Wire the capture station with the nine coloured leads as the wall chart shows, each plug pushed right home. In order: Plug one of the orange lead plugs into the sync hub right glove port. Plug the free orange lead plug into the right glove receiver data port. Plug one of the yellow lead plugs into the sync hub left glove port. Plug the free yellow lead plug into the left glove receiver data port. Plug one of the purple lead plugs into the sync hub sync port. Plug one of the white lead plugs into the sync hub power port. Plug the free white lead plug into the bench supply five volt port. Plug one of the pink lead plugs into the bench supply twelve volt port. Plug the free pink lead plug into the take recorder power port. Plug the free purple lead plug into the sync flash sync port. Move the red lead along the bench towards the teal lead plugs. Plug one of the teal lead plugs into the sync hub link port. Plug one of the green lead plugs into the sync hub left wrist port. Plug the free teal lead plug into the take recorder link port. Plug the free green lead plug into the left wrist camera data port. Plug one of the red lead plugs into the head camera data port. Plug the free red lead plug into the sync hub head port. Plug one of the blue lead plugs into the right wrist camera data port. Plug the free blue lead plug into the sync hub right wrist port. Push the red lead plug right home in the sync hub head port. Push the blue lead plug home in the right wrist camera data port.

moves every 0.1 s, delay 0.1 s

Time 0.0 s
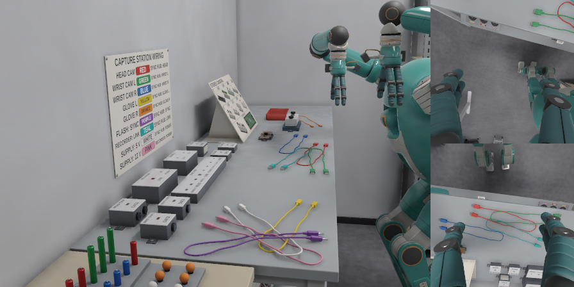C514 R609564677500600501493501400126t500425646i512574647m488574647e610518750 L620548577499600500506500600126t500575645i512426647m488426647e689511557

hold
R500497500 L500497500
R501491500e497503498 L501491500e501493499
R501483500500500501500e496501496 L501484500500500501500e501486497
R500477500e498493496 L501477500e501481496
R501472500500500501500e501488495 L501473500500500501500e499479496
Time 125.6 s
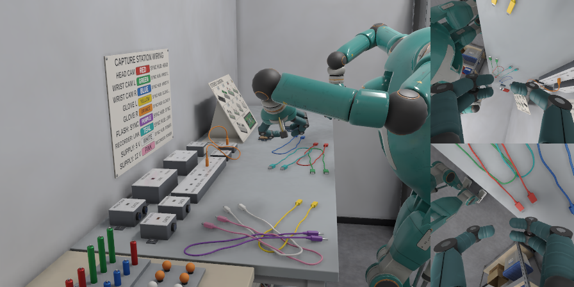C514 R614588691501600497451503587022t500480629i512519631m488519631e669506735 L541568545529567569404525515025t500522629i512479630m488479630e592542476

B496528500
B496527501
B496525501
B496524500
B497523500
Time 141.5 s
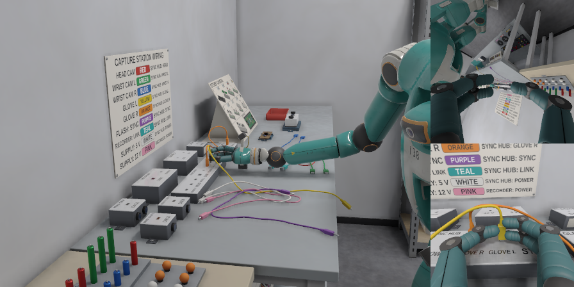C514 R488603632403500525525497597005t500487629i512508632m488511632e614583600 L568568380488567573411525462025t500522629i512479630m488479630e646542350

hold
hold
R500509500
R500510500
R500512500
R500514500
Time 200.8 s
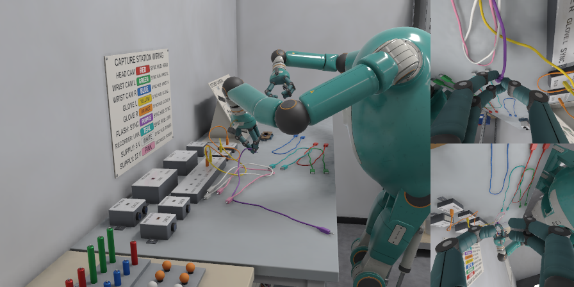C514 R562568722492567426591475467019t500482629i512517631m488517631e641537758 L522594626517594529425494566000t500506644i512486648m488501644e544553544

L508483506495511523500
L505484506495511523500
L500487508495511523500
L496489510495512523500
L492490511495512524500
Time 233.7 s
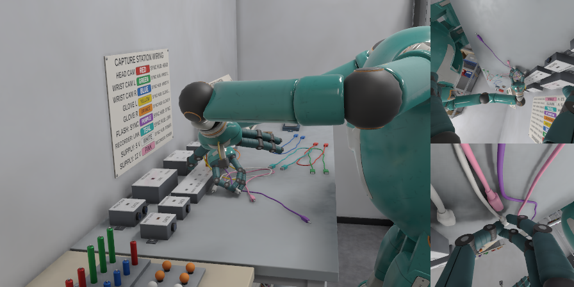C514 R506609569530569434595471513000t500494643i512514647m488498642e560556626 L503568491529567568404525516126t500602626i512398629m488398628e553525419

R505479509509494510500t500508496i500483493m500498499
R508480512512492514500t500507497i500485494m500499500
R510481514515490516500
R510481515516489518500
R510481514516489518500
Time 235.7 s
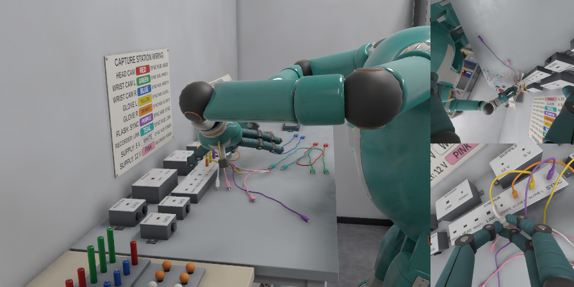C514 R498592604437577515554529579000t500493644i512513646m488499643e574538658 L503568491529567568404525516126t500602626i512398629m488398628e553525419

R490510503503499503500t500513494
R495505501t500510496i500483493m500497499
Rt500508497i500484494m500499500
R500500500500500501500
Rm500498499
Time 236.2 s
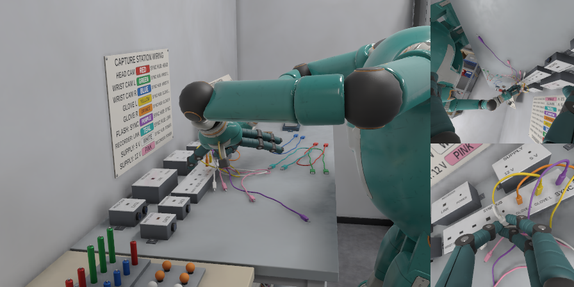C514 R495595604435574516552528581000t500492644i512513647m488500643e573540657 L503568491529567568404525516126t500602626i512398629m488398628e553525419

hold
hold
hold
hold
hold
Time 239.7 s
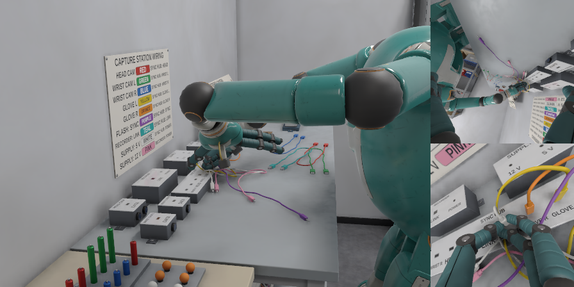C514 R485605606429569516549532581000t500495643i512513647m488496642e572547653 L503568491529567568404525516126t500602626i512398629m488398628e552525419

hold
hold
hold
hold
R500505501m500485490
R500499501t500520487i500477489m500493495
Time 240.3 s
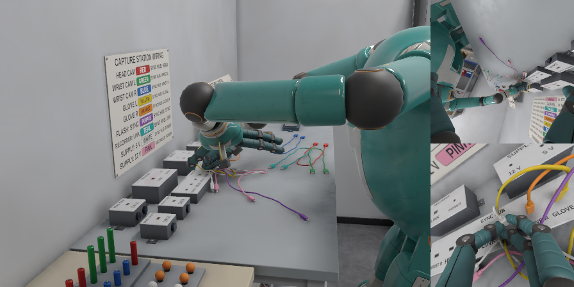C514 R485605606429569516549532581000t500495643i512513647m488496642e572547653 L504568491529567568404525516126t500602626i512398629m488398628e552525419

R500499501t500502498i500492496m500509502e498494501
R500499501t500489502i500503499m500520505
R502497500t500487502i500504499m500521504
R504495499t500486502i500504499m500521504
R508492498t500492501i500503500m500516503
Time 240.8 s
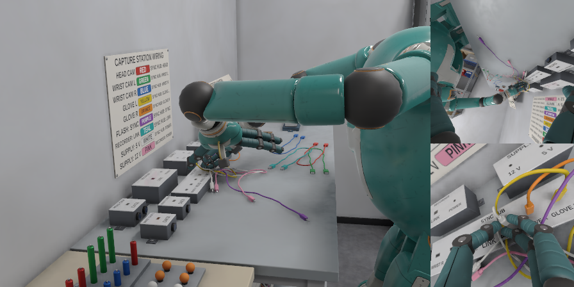C514 R486603606430570516550531581017t500482645i512517646m488515646e572545654 L503568491529567568404525516126t500602626i512398629m488398628e553524419

R512487497t500498500i500501500m500504501
R517480496t500502500m500498500
R520476496498501499500
R522476501494504496500m500497500
R524479507491506493500
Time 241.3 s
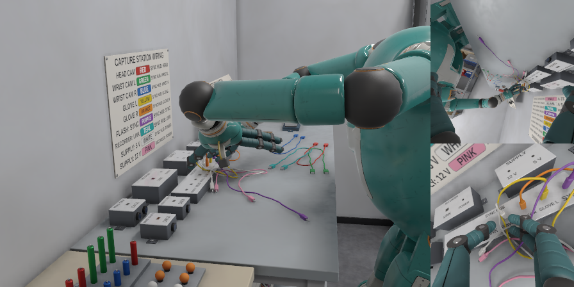C514 R494593605431571515552533579020t500481645i512518646m488519647e575540659 L503568491529567568404525516126t500602626i512398629m488398628e553525419

R524483512487509490500
R524486516483512488500
R524487519481513487500
R524488519481512487500
R523489519481512487500
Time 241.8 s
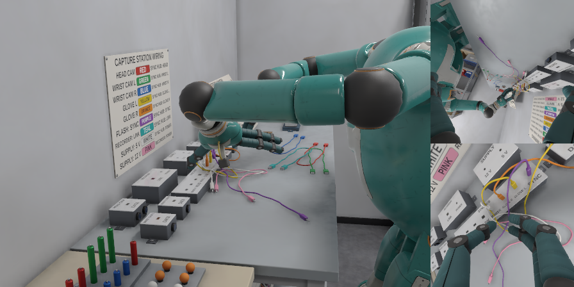C514 R508584614450587505573539556019t500481645i512518646m488517647e586531669 L503568491529567568404525516126t500602626i512398629m488398628e553525419

R523489519480513487500
R522489519480513487500e526485513
R522489519481513487500
R522490518481513486500
R521491517480512486500
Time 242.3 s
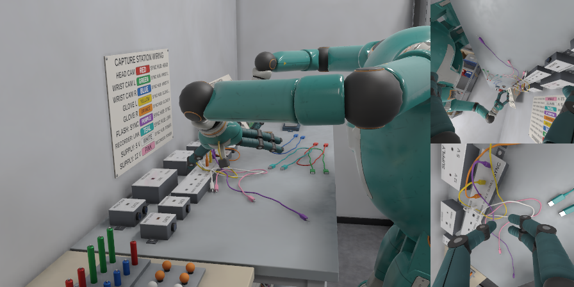C514 R522578625474594479594530518019t500481645i512518646m488517647e600525676 L503568491529567568404525516126t500602626i512398629m488398628e553525419

R521490517480512487500
R522490517480513487500
R522490517480513487500
R521490518480512487500
R521491518481512487500
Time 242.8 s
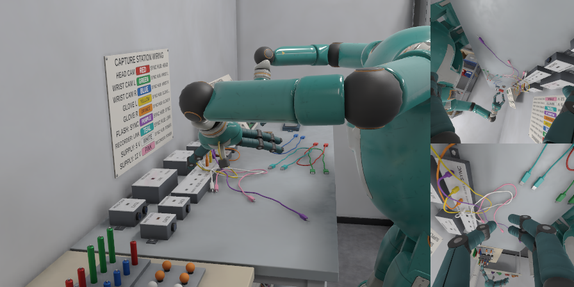C514 R532572634488587452599508490019t500481645i512518646m488517647e613522680 L503568491529567568404525516126t500602626i512398629m488398628e553525419

R520492516481512487500
R517493513482512488500
R513495511484510489500
R508497506489507492500
R503499503493504495500
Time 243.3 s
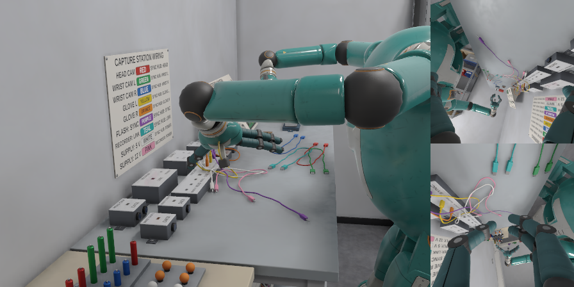C514 R541568641493569428593478470019t500481645i512518646m488517647e620521681 L503568491529567568404525516126t500602626i512398629m488398628e553525419

R501500501497502498500
hold
hold
hold
L501502507498501501500
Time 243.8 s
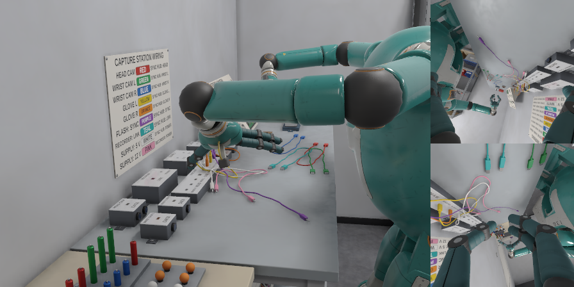C514 R542568641493567426592475469019t500481645i512518646m488517647e620522681 L503568491529567568404525516126t500602626i512398629m488398628e553525419

L503504517495502501500
L506507531491503502500
L508510543487504503500
L510512551484506504500
L511513555483506504500
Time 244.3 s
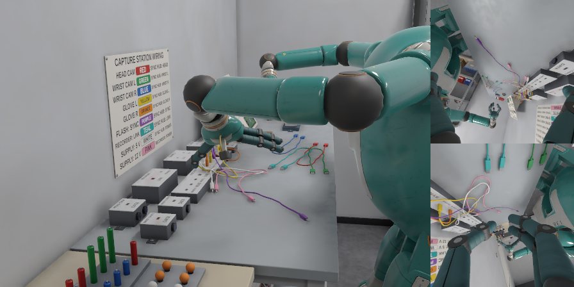C514 R542568641493567426592475469019t500481645i512518646m488517647e620522681 L506572507531578555405525518126t500602626i512398629m488398628e541528429

L510514556483506504500
L510514556483506504500
L511514556483506504500
L511514556484506504500
L511514556484506505500
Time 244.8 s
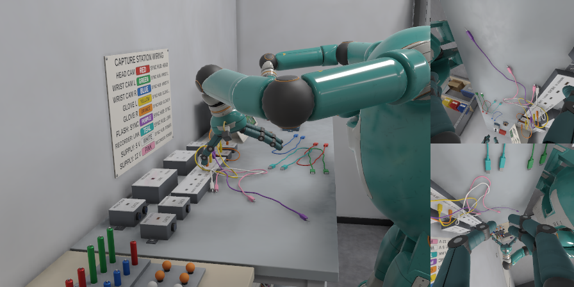C514 R542568641493567426592475469019t500481645i512518646m488517647e620522681 L510581541531593520406527521126t500602626i512398629m488398628e522530462

L511514555484506505500
L510517550486505504500
L508520544489504503500
L504523534493503502500
L501525524497501501500
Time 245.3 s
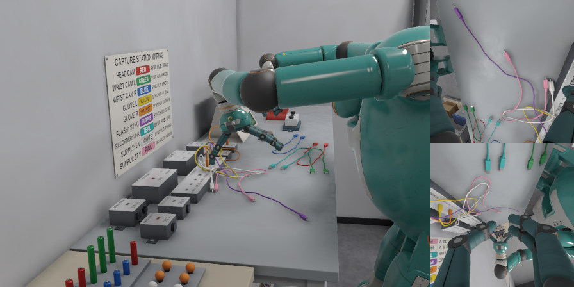C514 R542568641493567426592475469019t500481645i512518646m488517647e620522681 L514591566527596494407528523126t500602626i512398629m488398628e520531499

L500526518
L500524514
L500518510
L500511507
L499505503
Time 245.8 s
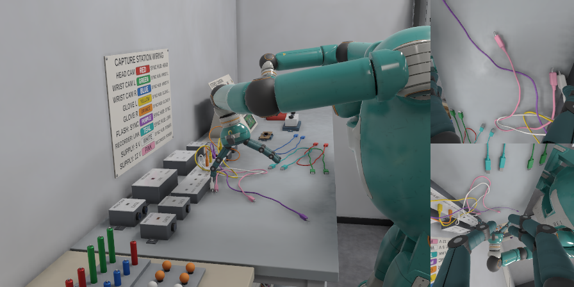C514 R542568641493567426592475469019t500481645i512518646m488517647e620522681 L513602573527596493407528523126t500602626i512398629m488398628e523536508

hold
hold
hold
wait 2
L500499501
hold
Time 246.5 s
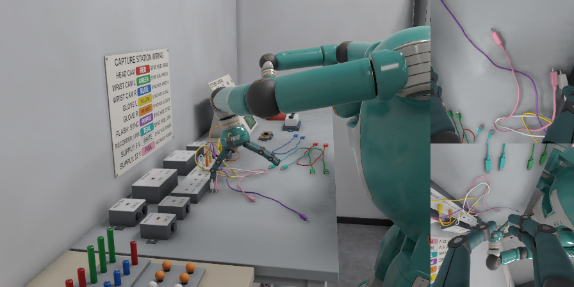C514 R542568641493567426592475469019t500481645i512518646m488517647e620522681 L513603573527596494407528523126t500602626i512398629m488398628e523536508

hold
hold
L500505501
L500509501
L500512502
L500511502
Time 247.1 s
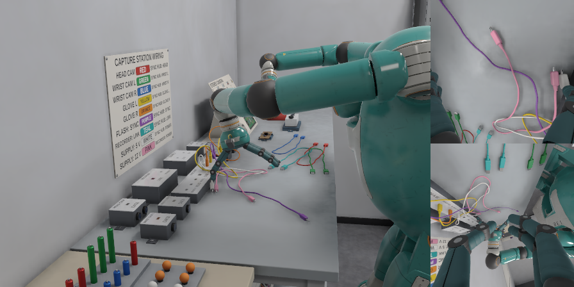C514 R542568641493567426592475469019t500481645i512518646m488517647e620522681 L513605574527596493407528523126t500602626i512398629m488398628e524538510

L501509501
L502508500
L504507499
L505506499
L505505499
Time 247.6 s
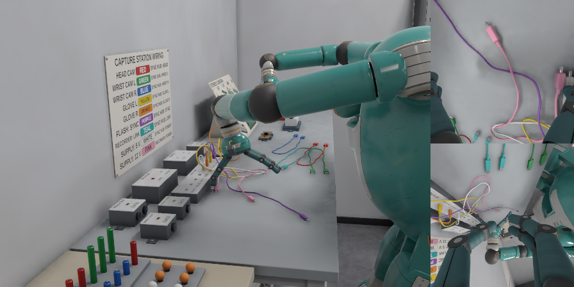C514 R542568641493567426592475469019t500481645i512518646m488517647e620522681 L514610574526596494406527523126t500602625i512398629m488398628e524540510

L507505499
L509505501
L511505504
L511505509
L511504513
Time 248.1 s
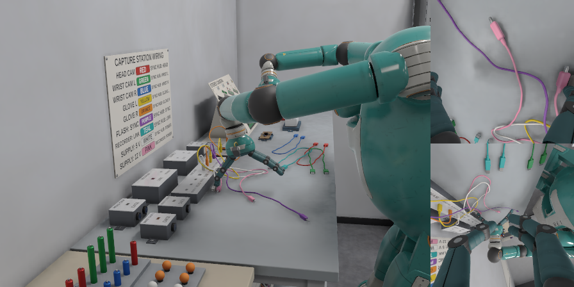C514 R542568641493567426592475469019t500481645i512518646m488517647e620522681 L518611576524597494406524522126t500602625i512398629m488398628e525540510

L513504512
L516503508
L517499504
L520500501
L519500500
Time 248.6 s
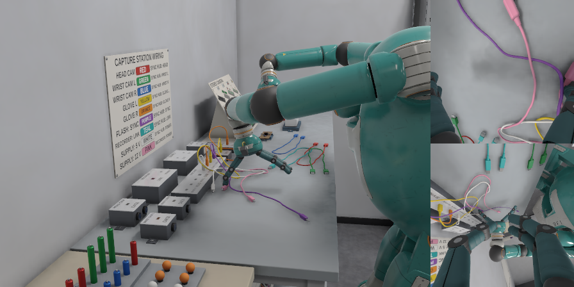C514 R542568641493567426592475469019t500481645i512518646m488517647e620522681 L525611580526596493406527523126t500602625i512398629m488398628e526542513

L515499500
L505496502
L495491503
L488482505
L484476507
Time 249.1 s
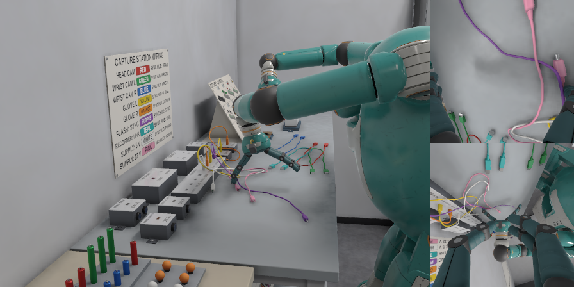C514 R542568641493567426592475469019t500481645i512518646m488517647e620522681 L527607582527596494407528523126t500602626i512398629m488398628e526539514

L480478509
L477483511
L472490512
L470496513
L473498513
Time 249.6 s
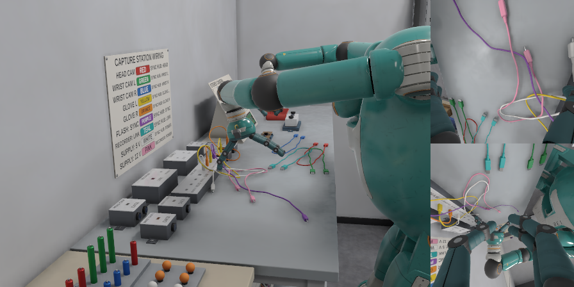C514 R542568641493567426592475469019t500481645i512518646m488517647e620522681 L515599586527596494407528523126t500602626i512398629m488398628e530533525

L478499510
R500500500 L487499505
hold
hold
L499501500
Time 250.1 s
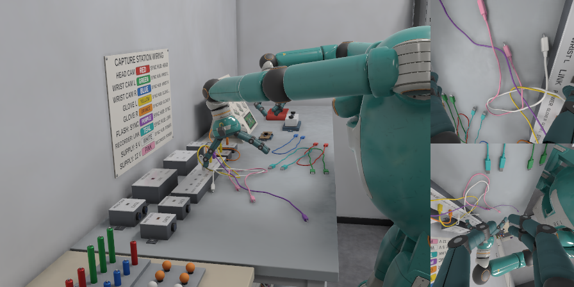C514 R542568641493567426592475469019t500481645i512518646m488517647e620522681 L507598589527596494407528523126t500602626i512398629m488398628e535532534

hold
hold
L502501491
L504502481
L504503474
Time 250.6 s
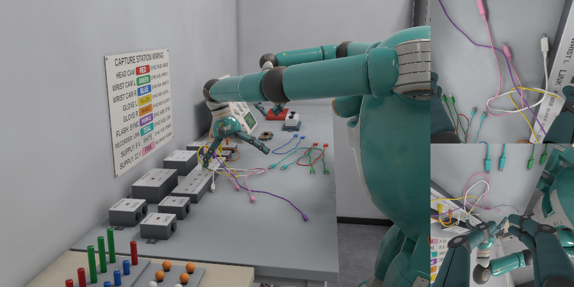C514 R542568641493567426592475469019t500481645i512518646m488517647e620522681 L508599587527596494407527523126t500602626i512398629m488398628e530533526

L506503473
L506508478
L506514486
L504516493
L501514498
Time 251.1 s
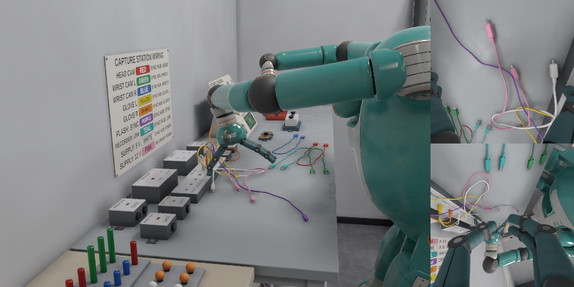C514 R542568641493567426592475469019t500481645i512518646m488517647e620522681 L511604576527596494407527523126t500602626i512398629m488398628e525536513

L500512500
L499511500
L499509500
L499506500t500501499
Lt500502499
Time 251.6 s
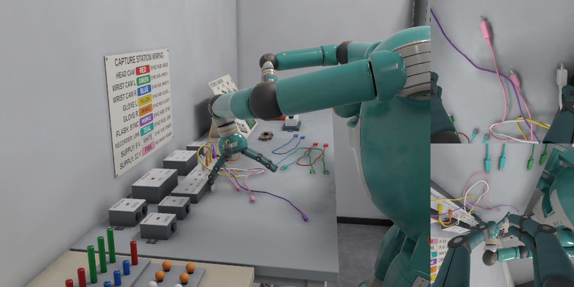C514 R542568641493567426592475469019t500481645i512518646m488517647e620522681 L511609576527596494407527523126t500601626i512398629m488398628e525539513

L500502500
hold
L499501500t500502498
Lt500502498
L499501498
L500501495t500503498
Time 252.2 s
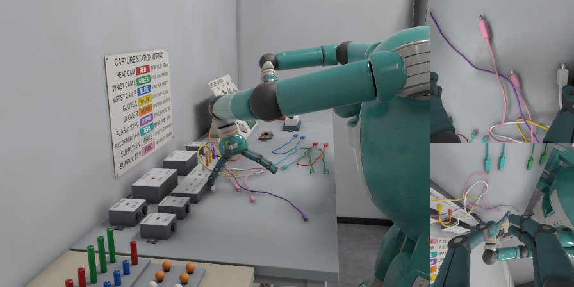C514 R542568641493567426592475469019t500481645i512518646m488517647e620522681 L511610576526596494406527523126t500601626i512398629m488398628e525539513

L500501493
L501501491t500502498
L504501488
L507501486
L508501485
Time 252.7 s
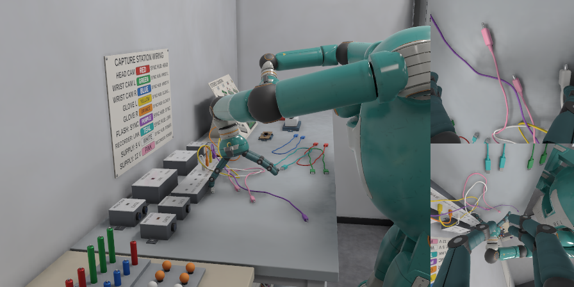C514 R542568641493567426592475469019t500481645i512518646m488517647e620522681 L513610571526596494406527523126t500603625i512398629m488398628e523539506

L509500485
L509500485t500501499
L509501486
L509501486
L508501485t500500499
